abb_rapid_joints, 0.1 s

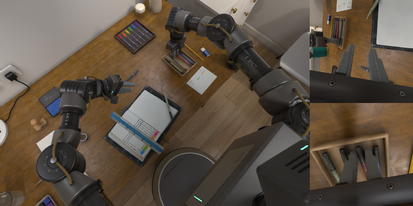R joints 86 25 -128 40 -62 28 -70, 635 -427 18, -5 0 -100, 3 -100 0, 15. L joints 86 7 -97 56 -49 42 143, 593 -63 165, -26 -73 -64, 5 65 -76, 26. Torso joints 697. Camera 261 107 929, 24 -24 -94, -70 -71 0
T_ROB_R: MoveAbsJ [85.9,25.2,-127.7,39.9,-62.3,27.6,-69.5], vmax, fine, tool0;
T_ROB_R: g_MoveTo 15.0;
T_ROB_L: MoveAbsJ [85.7,6.7,-97.3,56.4,-49.3,42.3,142.7], vmax, fine, tool0;
T_ROB_L: g_MoveTo 26.4;
Set_torso [696.5];

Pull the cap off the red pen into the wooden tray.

T_ROB_R: MoveAbsJ [85.8,25.2,-127.7,40.0,-62.2,27.5,-69.5], vmax, fine, tool0;
T_ROB_L: MoveAbsJ [85.7,6.8,-97.3,56.5,-49.3,42.2,142.7], vmax, fine, tool0;
